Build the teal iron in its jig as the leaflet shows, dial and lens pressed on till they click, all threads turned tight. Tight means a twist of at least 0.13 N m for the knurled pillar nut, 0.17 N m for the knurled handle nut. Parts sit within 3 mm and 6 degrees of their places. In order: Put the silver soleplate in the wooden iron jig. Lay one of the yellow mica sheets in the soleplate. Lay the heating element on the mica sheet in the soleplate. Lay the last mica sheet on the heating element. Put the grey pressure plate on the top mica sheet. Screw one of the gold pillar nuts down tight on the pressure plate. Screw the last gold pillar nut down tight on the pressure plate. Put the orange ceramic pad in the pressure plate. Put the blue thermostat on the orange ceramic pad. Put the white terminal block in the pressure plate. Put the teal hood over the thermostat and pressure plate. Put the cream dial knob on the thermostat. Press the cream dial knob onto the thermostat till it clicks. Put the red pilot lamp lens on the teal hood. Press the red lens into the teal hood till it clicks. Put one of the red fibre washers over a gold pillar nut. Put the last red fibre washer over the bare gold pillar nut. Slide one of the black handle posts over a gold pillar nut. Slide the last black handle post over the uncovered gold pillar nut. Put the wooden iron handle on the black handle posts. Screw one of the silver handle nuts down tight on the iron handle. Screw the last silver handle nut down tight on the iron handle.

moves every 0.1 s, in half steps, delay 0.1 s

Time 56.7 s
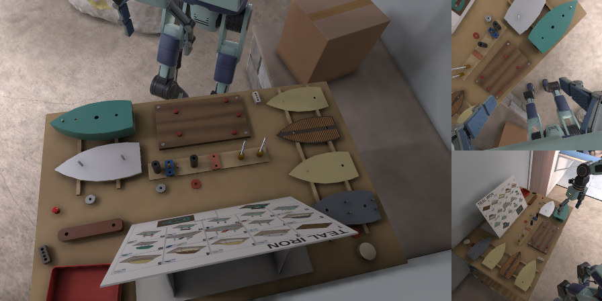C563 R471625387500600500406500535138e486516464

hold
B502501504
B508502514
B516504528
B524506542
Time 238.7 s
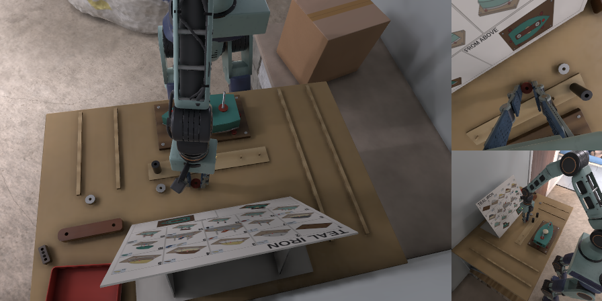C563 R494677320500600500400500508026e496543378

R496408521500544500500
R493410538502554500500
R493418555502556500500
R489430569502558500500
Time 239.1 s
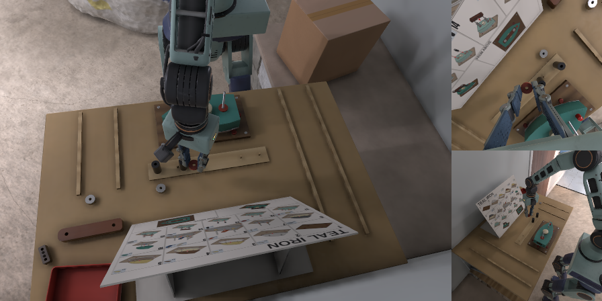C563 R493657327500600499408500540026e499531391

R488438580502558500500
R485450587502556500500
R485462589502556500500
R484472593502556500500
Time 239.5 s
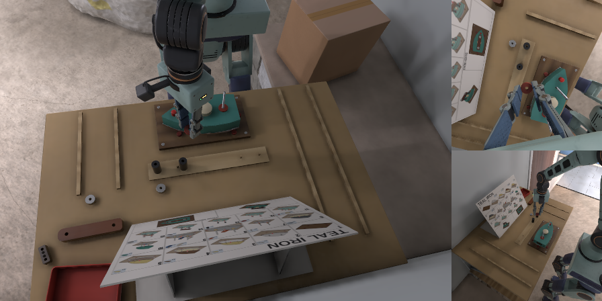C563 R490645345500600499435501576026e501519410

R484482595502556502500
R484500591502556502500
R487516576502552500500
R492520542502532500500
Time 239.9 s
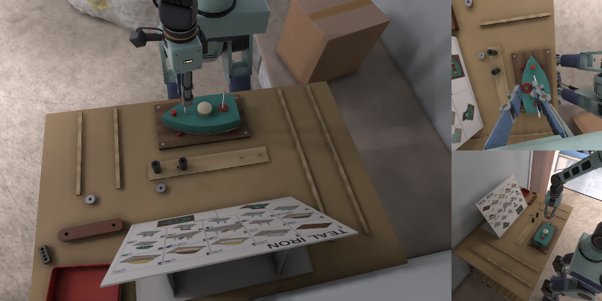C563 R486642365500600499472501596026e501514427

R496514513
hold
hold
R500500500500500500500
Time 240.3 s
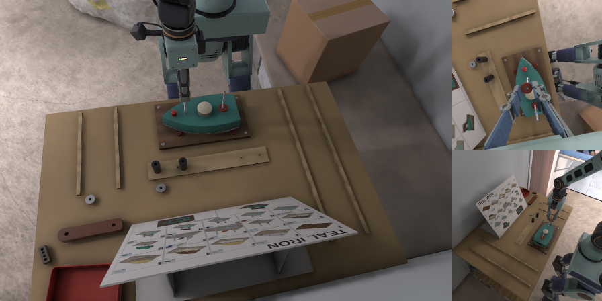C563 R486645368500600500481500598026e501513429

hold
R500502500
R500506502
R500512502
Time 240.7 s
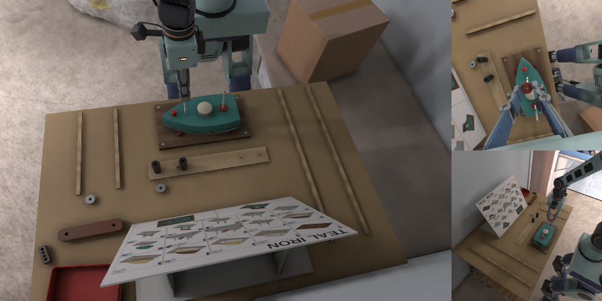C563 R486645368500600500481500598026e501513429

R500514502
R500514500
R500526500
R500538500
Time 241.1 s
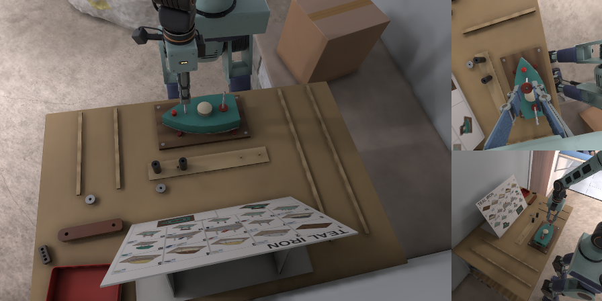C563 R486649369500600500481500598026e501514427

R500548500
R500550500500500500500
R500548500
R500546502
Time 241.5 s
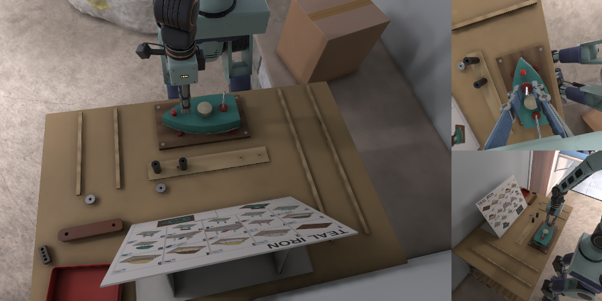C563 R486659369500600501481499598026e501516417

R500536502
R500522500
R500510500
hold
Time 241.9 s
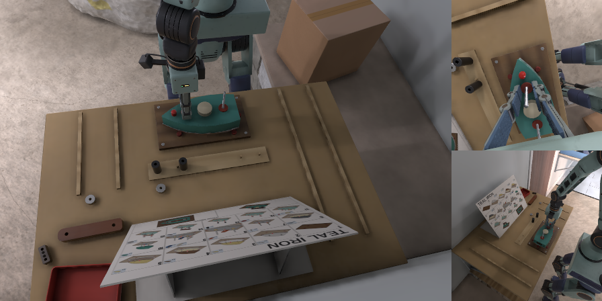C563 R486666369500600500481500598026e500519410

hold
R500500500500500500511
hold
hold
hold
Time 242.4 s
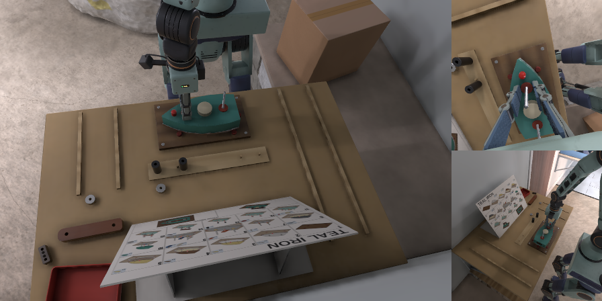C563 R486666369500600500481500598034e500520409

R500496500
R500470500
R500440498
R500422500
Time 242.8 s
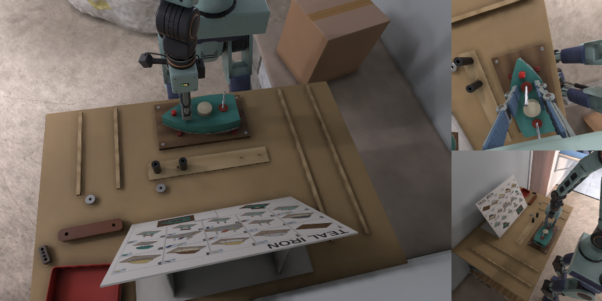C563 R486663369500600500481500598038e501518412

R500420498500500500497
R496418482
R491428465
R490466439
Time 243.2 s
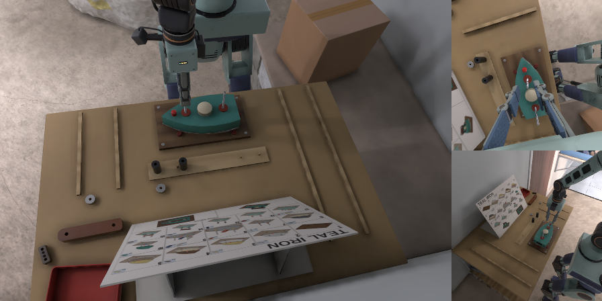C563 R485646367500600499481500598035e501514428

R490508418
R493540414e495530405
R496554421
R500564429
